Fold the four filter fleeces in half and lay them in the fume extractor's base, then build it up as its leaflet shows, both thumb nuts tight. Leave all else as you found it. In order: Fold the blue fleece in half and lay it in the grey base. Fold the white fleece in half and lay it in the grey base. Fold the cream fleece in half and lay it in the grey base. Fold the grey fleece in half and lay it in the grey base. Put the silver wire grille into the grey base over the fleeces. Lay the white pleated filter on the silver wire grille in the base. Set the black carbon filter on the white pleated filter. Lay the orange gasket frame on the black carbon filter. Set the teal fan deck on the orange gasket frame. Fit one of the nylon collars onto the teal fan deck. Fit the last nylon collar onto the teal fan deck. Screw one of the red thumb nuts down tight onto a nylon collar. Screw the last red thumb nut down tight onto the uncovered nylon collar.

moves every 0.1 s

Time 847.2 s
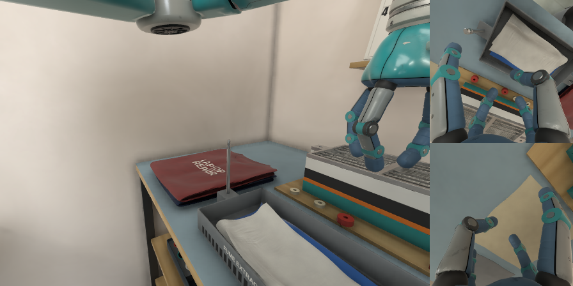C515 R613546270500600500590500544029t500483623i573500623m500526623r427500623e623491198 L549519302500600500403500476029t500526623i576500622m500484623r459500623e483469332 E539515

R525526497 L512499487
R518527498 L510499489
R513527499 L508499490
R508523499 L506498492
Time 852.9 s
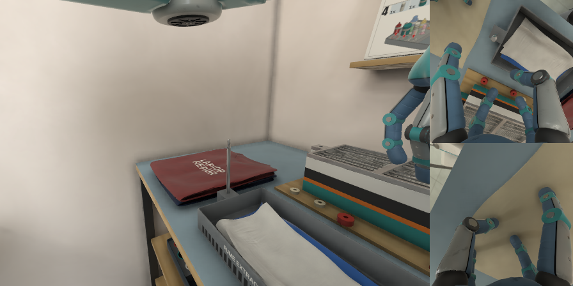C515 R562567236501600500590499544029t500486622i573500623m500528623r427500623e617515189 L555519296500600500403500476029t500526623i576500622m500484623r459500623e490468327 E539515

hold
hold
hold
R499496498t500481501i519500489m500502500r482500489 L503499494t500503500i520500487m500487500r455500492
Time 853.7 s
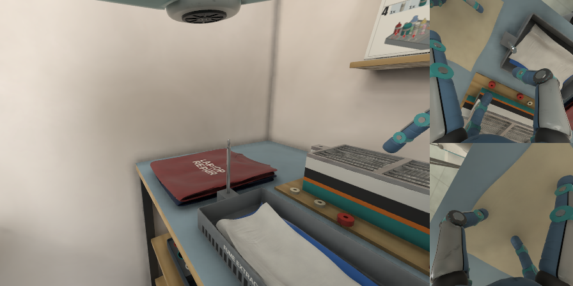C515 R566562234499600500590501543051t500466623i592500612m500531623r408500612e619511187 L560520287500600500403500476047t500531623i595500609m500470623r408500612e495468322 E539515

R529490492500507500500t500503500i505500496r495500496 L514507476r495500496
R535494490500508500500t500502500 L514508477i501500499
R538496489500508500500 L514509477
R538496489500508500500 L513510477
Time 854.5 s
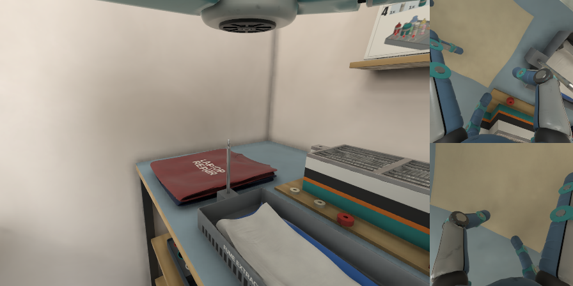C515 R592560227499600500597501524048t500469623i596500608m500531623r404500608e623496163 L570534270500600500403500476048t500531623i596500608m500469623r404500609e508475307 E539515

R502503499 L501537491
R500504499 L500538492
R499504499 L500537493
R499505499 L500537496
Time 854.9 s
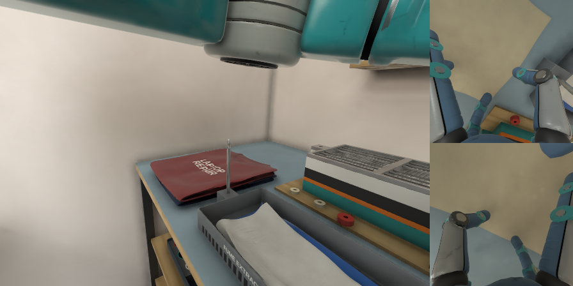C515 R592562227499600500597501525048t500469623i596500608m500531623r404500608e623497162 L571551267500600500403500476048t500531623i596500608m500469623r404500609e509484304 E539515

R499506500 L500535498
R499505500 L500528499
R500503500 L500519499
R500501499 L499509499
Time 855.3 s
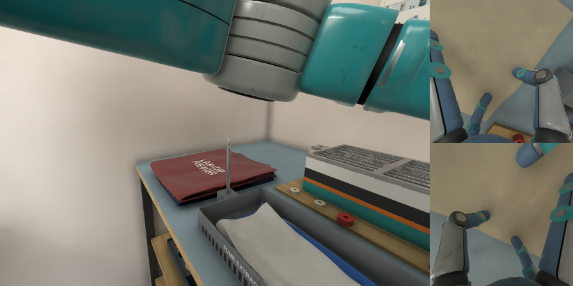C515 R592564227499600500597501525048t500469623i596500608m500531623r404500608e623499162 L571562267500600500403500476048t500531623i596500608m500469623r404500609e510491301 E539515

hold
hold
R499499500
L500499500
R500503500 L500503500
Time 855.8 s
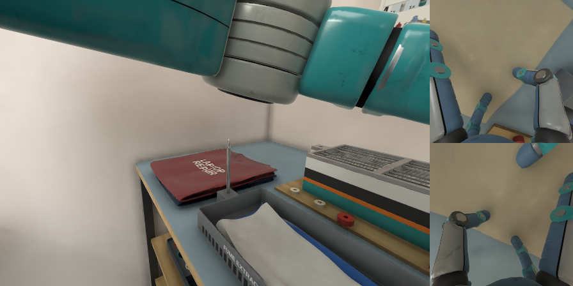C515 R592564227499600500597501525048t500469623i596500608m500531623r404500608e622499163 L571563267500600500403500476048t500531623i596500608m500469623r404500609e509492301 E539515

R500506499 L499507499
R499505499 L499506499
R499503499 L500503499
L500501500
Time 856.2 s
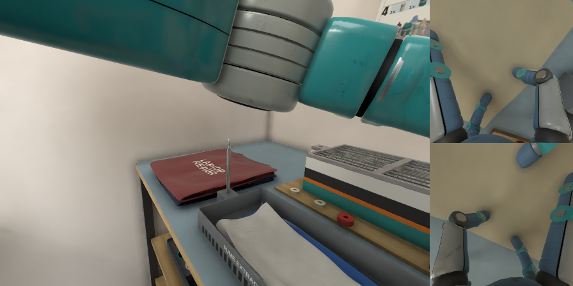C515 R592567227499600500597501525048t500469623i596500608m500531623r404500608e622500162 L571566267500600500403500476048t500531623i596500608m500469623r404500609e510493301 E539515

R500501500 L500501500
R500501500 L499501500
R500502500 L499501499
L500502499
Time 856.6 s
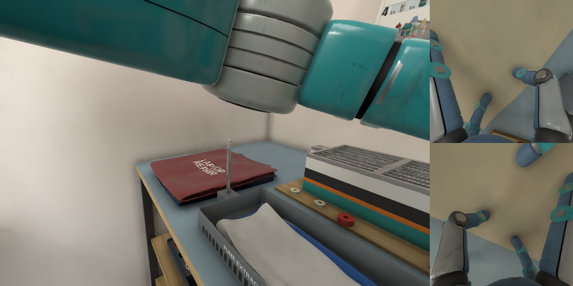C515 R592567227499600500597501525048t500469623i596500608m500530623r404500608e622501163 L571566267500600500403500476048t500530623i596500608m500469623r404500609e510494301 E539515

hold
R499501500
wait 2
Rt500505500m500496500 L499501499t500495500m500504500
R500501500
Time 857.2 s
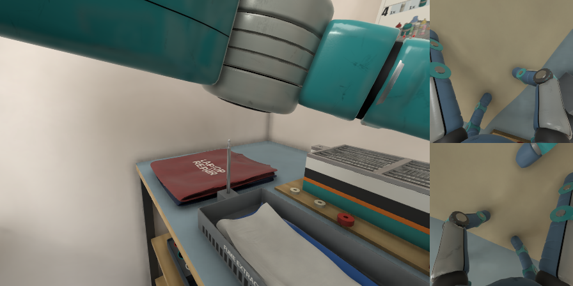C515 R592567227499600500597501525047t500470623i596500608m500530623r404500608e622501163 L571566267500600500403500476047t500530623i596500608m500469623r404500609e510494301 E539515

Lt500495500
Rt500505500m500496500 Lt500494500m500505500
Rt500505500m500496500 Lt500499500
Rt500505500 Lm500505500
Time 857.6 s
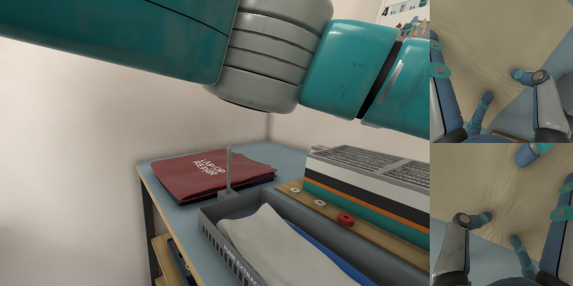C515 R592567227499600500597501525041t500473624i596500608m500528623r404500608e622501163 L571566267500600500403500476040t500527624i596500608m500473623r404500609e510494301 E539515

R501501499t500500499m500496500 Lm500505500
Rm500496500 L501501500m500505500
Rm500496500 Lm500505500
Rm500496500 Lm500505500
Rt500499500m500496500 Lm500505500
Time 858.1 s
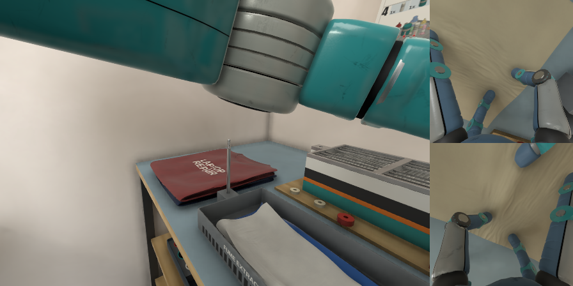C515 R592567227499600500597501525038t500473623i596500608m500524623r404500608e622500162 L571566267500600500403500476037t500529624i596500608m500478623r404500609e510494301 E539515

R499501499499500500500m500496500 Lm500506500
Rm500496500 Lm500506500
Rm500496500 Lm500502499
Rt500503499m500495498 Lt500489496i498500502m500515493r502500502
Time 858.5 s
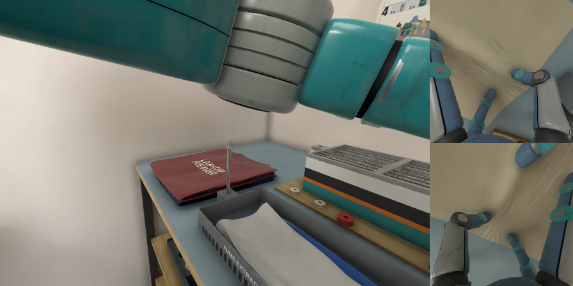C515 R592567227500600499597500525037t500472623i596500608m500522623r404500608e622501163 L571566267501600500403501476034t500528623i596500608m500480623r404500609e510494301 E539515

Rt500513495i498500502m500481491r504500503 Lt500479491i496500504m500527484r505500504
Rt500522490i495500504m500471482r505500504 Lt500474487i495500504m500532478
Rt500522489i493500505m500471481r505500504 Li494500505m500523483r505500504
Rt500515493i494500505m500481488r505500504 Lt500509506i503500497m500487509r496500497
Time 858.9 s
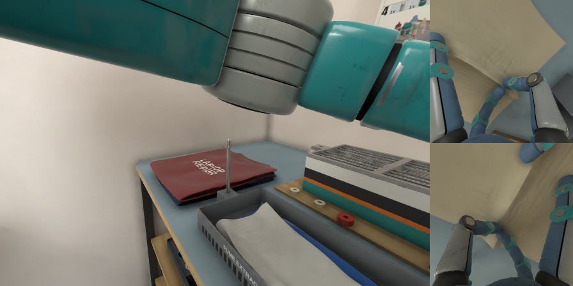C515 R592568227499600499597501525000t500490615i592500612m500499610r408500611e622501163 L571566267500600500403500476000t500512617i592500612m500499614r409500613e509494300 E539515

R499499500t500489508i504500496m500516513r496500497 L499499499t500501502i502500499m500498503r498500498
Rt500491508m500514513 L499501499t500491496i499500500m500510495r502500502
Rt500495506m500512511 L500499500t500480489i495500504m500524483
Rt500502503m500503504 L500497500t500482491i495500504m500523484r505500504
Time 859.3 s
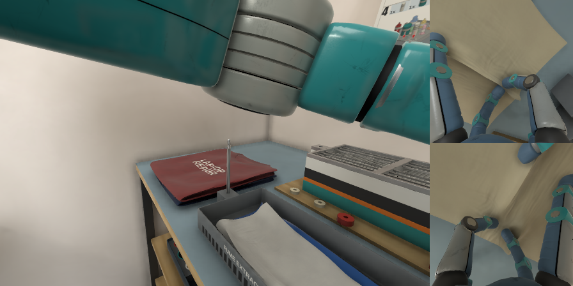C515 R592568227499600499597501525010t500485622i593500612m500509622r404500609e622501163 L571567267500600500403500476000t500510619i590500613m500498617r410500614e509494300 E539515

Rt500505502m500499502 Lt500483491i495500504m500522484r504500503
R500500499t500507501m500497501 Lt500482489i494500504m500524481r504500503
Rt500505501m500496501 Lt500481488i494500504m500525480
Rt500501500m500495500 Li494500503m500525479r502500502
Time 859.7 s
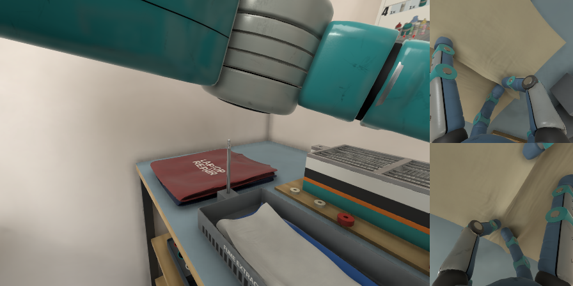C515 R592567227499600499597501525004t500490624i593500612m500508624r404500609e622501163 L571566267500600500403500476000t500510621i584500618m500498620r414500617e510494301 E539515

Rm500494501 Li495500503
Rt500499499m500493501 Lt500481487i495500502m500526478
Rt500512494i502500498m500486490r501500501 Li495500502r501500501
Rt500521488i500500499m500475478r504500503 Li496500502m500526477r502500501
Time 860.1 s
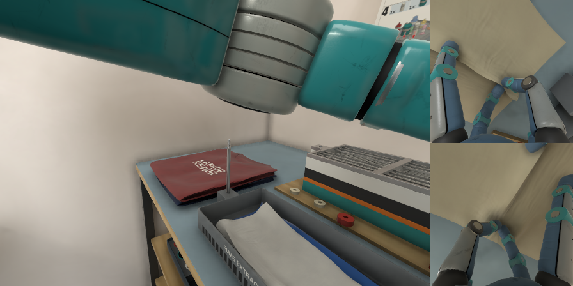C515 R592567227500600499597500525000t500493622i592500612m500501623r404500609e622500163 L571566267500600500403500476000t500510621i578500620m500497620r415500618e510494301 E539515

Rt500525483i497500502m500470468r505500505 Li496500502
Ri496500503m500471471r505500504
Ri497500502m500471472r505500504 Lr502500501
Ri498500501r505500504 Lr503500501
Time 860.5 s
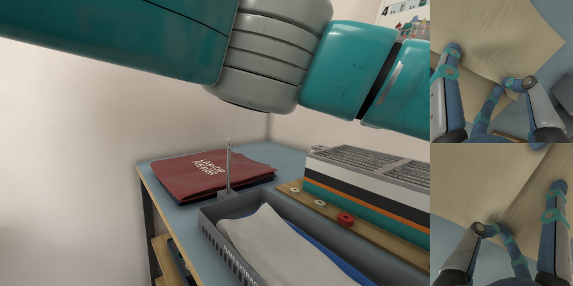C515 R592567227499600499597501525000t500496621i585500618m500502622r410500614e622501163 L571566267500600500403500476000t500510621i576500622m500497620r418500619e510494301 E539515

Rt500520485r506500504
R499499499t500519486m500471474 Lr503500501
R500496499t500508492i506500496m500484485r500500499 Lr504500502
R501491498501500499500t500489500i511500492m500509498r492500494 Lr504500502
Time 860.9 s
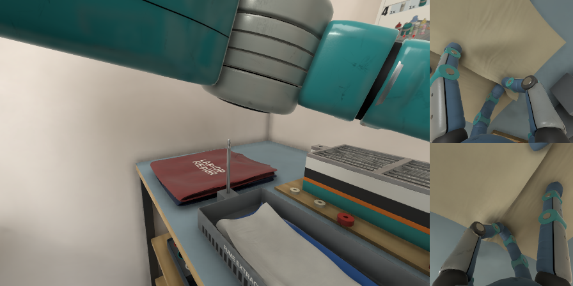C515 R592566227499600499597501525000t500495621i584500619m500503622r414500616e622500163 L571566267500600500403500476000t500510621i576500622m500497620r422500621e509494301 E539515

R501488499t500479502i511500492m500522501r489500492
R500489499m500525502r491500493
R500491500t500483502m500522503
R500492500i503500497
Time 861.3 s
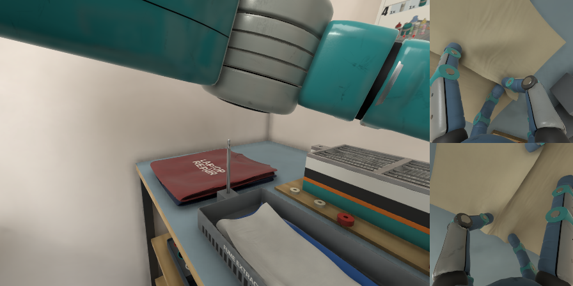C515 R592563227500600500597500525035t500475623i592500613m500524623r405500610e623498162 L571566267500600500403500476000t500510621i576500622m500497620r424500622e509494301 E539515

R500494500i503500497
R500496499i503500497r498500498
R500497499r498500498
Ri504500497r498500498
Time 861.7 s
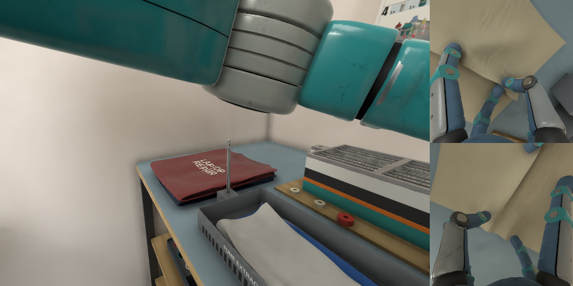C515 R592561227500600500597500525045t500471623i591500613m500529623r408500612e623497162 L571566267500600500403500476000t500510621i576500622m500497620r424500622e509494301 E539515

Rr498500498
Rr498500498
Ri503500497r498500498
Ri503500497r498500498
hold
R499499500
Rt500494500m500505500r496500497 Lt500482487m500525478
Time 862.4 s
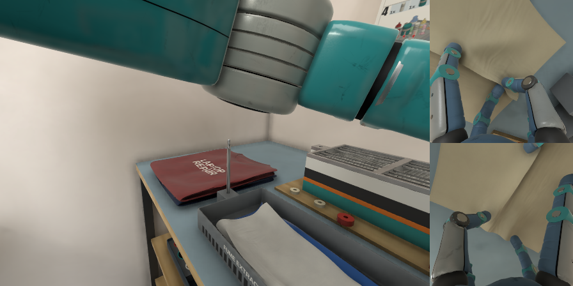C515 R592561227500600500597500525045t500471623i593500611m500530623r410500614e623497162 L571566267500600500403500476000t500510621i576500622m500497620r424500622e509494301 E539515

R501501500t500491500m500509500 Lt500493494i506500497m500511490r494500497
R502503500 Lt500514501i512500493m500484501r488500494
R501504499t500495500r497500497 Lt500522502i519500488m500470503r485500491
R500503499r497500497 Lt500527503m500464504r488500492
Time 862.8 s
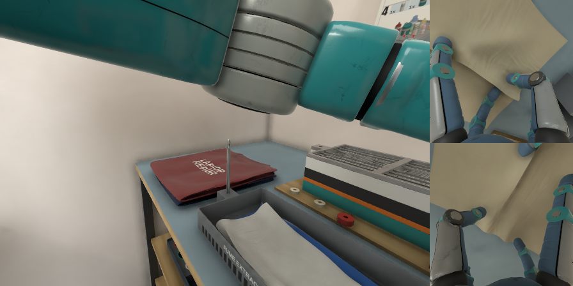C515 R593563227500600500597500525062t500462623i593500611m500538623r407500611e623498162 L571566267500600500403500476027t500522621i589500614m500482621r412500615e509494301 E539515

R499503500r497500497 Lt500521502m500473503
R499503500r498500498 Lt500517501i504500496m500483501r495500496
R500503500 Lt500512501m500488501
R500503500 Lm500490501
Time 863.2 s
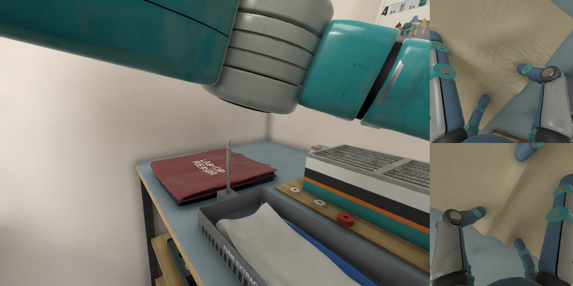C515 R593564227500600500597500525063t500461623i593500611m500538623r408500612e622499162 L571566267500600500403500476061t500539623i594500610m500465622r409500613e509494301 E539515

R499503499r498500498 Lm500491501r497500497
R499503499r498500498 Lt500502500m500499501r496500496
R500503500 L500501500t500492499i502500498m500511498r497500498
R500503500 Lt500483497i500500499m500523494r499500499
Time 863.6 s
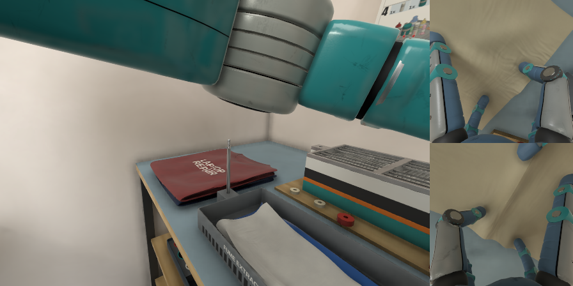C515 R593567227500600500597500525063t500461623i594500611m500538623r410500614e622500162 L571566267500600500403500476062t500540623i592500612m500465622r407500612e510494301 E539515

R500502499 Lt500476493i498500502m500532488r502500502
R500502499r496500497 L499501500t500481495i496500503m500523492r505500504
R500502500 L499501499t500510503i504500497m500483505r496500497
R500502499m500501500 Li504500497
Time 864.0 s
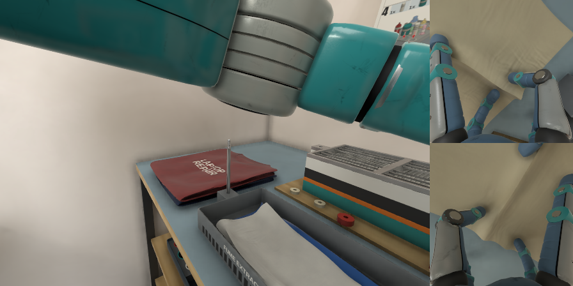C515 R593567227500600500597500525063t500461623i594500611m500538623r408500612e622500162 L571567267500600500403500476030t500524620i590500614m500481619r408500612e510494300 E539515

Rr497500497 L500501500t500515504i505500495r496500496
Rr497500497 Lt500513503i504500496m500486503r497500497
Rt500500501r497500497 Lt500511502m500488502r497500497
Rm500501501r498500498 Lt500512502i502500498m500486502r498500498
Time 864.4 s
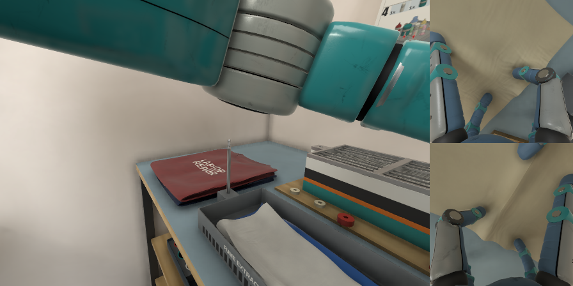C515 R593567227500600500597500525063t500461623i594500611m500538623r407500612e622500162 L571566267500600500403500476047t500531621i592500612m500470621r407500611e510494300 E539515

Lt500513502m500485502
Lt500515502i502500498m500484502
Rr498500498 Li502500498m500484503r498500498
Ri503500497r498500498 Lt500514502m500484503r498500498
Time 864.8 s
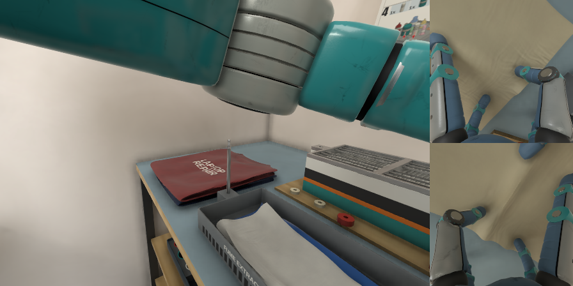C515 R593567227500600500597500525063t500462623i594500611m500538623r409500613e622500162 L571566267501600500403500476057t500536622i590500614m500465622r408500613e510494301 E539515

Rr498500498 Lt500513501i503500497m500485502r498500498
Lt500511501m500485502r498500498
Lt500509501m500484502
Rr496500497 Lt500505501
Rt500499500m500502500 Lt500504502r496500497
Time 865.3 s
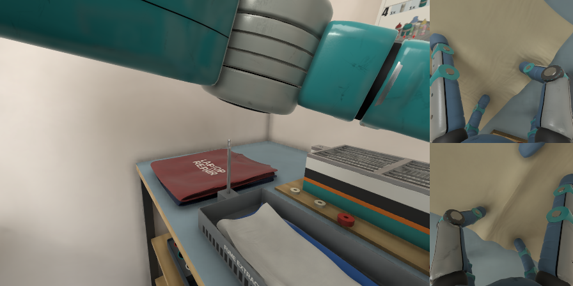C515 R593567227500600500597500525063t500462623i594500611m500538623r410500614e622500162 L571566267501600500403501476064t500542623i590500614m500464622r410500614e510494301 E539515

L500502500t500503502m500483502
Rr497500497 L500497501t500502502
Rr497500497 L501494502t500501501r497500497
Rt500499501m500502501r497500497 L502493503t500497500r497500497
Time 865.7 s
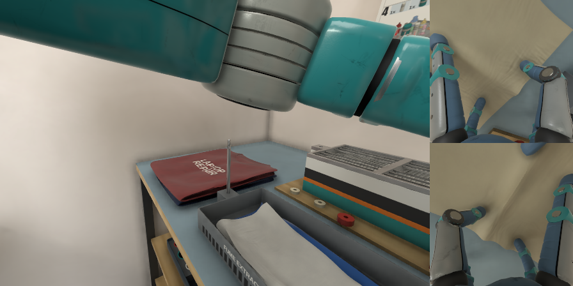C515 R593567227500600500597500525063t500461623i594500611m500538623r407500611e622500162 L571565268500600500403500476078t500544624i590500614m500453625r407500611e510493301 E539515

Rr498500498 L503495504t500495499m500508499r497500497
L503499505t500495499m500512499r498500498
L503502504m500512499
Rr498500498 L502504501m500507499
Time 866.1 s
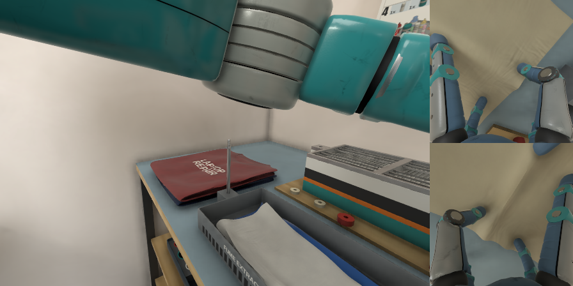C515 R593567227500600500597500525063t500461623i594500611m500538623r408500612e622500162 L572565270500600500403500476067t500539624i590500614m500458624r408500612e510493301 E539515

Rr496500496 L500503500r498500498
Lr498500498
L500500500m500501500r498500498
hold
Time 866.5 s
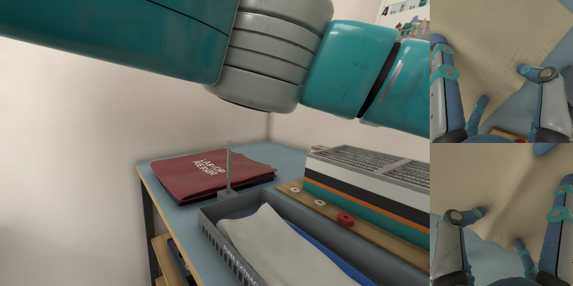C515 R593567227500600500597500525063t500461623i594500611m500538623r408500612e622500162 L572566270500600500403500476063t500538624i590500614m500462623r410500614e510494301 E539515

hold
Rm500503500 Lr496500497
Lm500501500
Lt500499499
Rt500498500m500503501 Lr497500497
Lr497500497
Lm500501500r497500497
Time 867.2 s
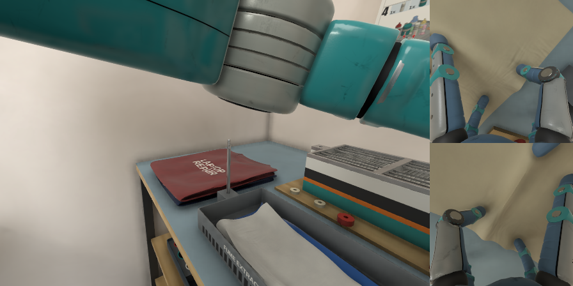C515 R593567227500600500597500525064t500461623i594500611m500538623r408500612e622500162 L572566270500600500403500476062t500537623i590500614m500462623r407500612e510494300 E539515

Lr498500498
L500500500
L500501500
Lr498500498
L500502499500500501500r496500496
Lt500500501
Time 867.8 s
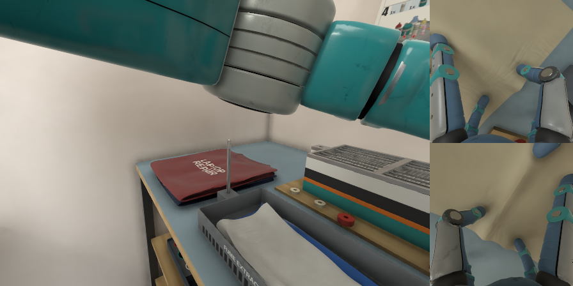C515 R593567227500600500597500525064t500461623i594500611m500538623r408500612e622500162 L573566270500600500403500476061t500538623i590500614m500463623r409500613e510494300 E539515

Rt500499501
Rm500504501 Lm500500501
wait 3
Rt500505500m500496500 L499503499t500495500i506500494m500505501
Rm500495500 Lm500505500
hold
Rt500501500m500494500 L500502499t500494500m500501500
R501502500
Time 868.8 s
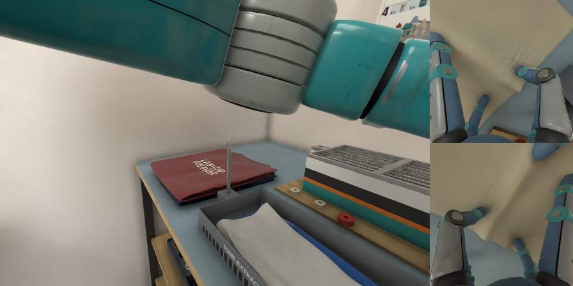C515 R593567227500600500597500525062t500462624i594500611m500538624r408500612e622500162 L573566270500600500403500476058t500534624i592500612m500463623r408500612e510494300 E539515

Rm500498500 Lt500494500
R500502499t500506499i502500498m500495499 Lt500497499m500502500
Rt500510498i499500500m500489497r499500499 L500503500t500494498i503500497m500508499r497500497
Rt500511497i496500503m500487496r502500502 Lt500490497i499500500m500514497r500500499
Rt500510498i495500504m500488497r504500503 L499502500i497500502r503500502
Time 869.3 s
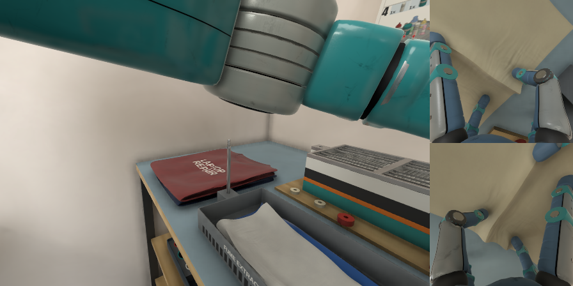C515 R593567227500600500597500525052t500466623i592500612m500531622r408500613e622500162 L573566270500600500403500476052t500530623i592500612m500464623r408500612e510494300 E539515

Rt500508498i496500503m500492498r504500503 Li496500503m500512497r504500503
R500501500t500507499i498500502m500494499r504500503 L499501500t500495499i497500502m500509499r503500502
Rt500506499i498500501r504500503 L500501500t500495499m500506499r501500501
R501501500t500505500m500496500 L500502500t500495499i499500500
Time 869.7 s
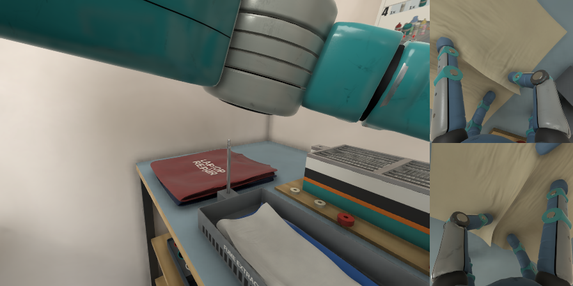C515 R593568227500600500597500525032t500475621i585500617m500521620r413500616e622501162 L572567270500600500403500476029t500521621i584500618m500479620r416500618e510494300 E539515

R501502500t500504500m500496500r502500501 Lt500495499m500504499r499500500
R500499500500500500500t500504500i497500502 L500499500t500506502i513500490m500499503r488500491
Rt500505500i496500503m500497500 Lt500507503
Rt500505499m500496499 Lm500499503
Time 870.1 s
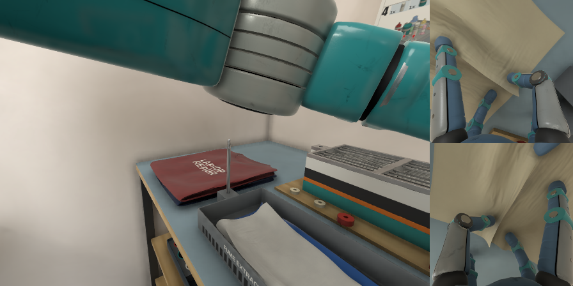C515 R593568227500600500597500525025t500479621i584500618m500517620r418500619e622501162 L572566269499600500403499476026t500521621i586500617m500481621r411500614e510494300 E539515

Ri499500501 Li507500494m500500502
Rt500504499i502500498m500496499 Lm500501502
Rt500503500 Lm500502501
Lm500503501
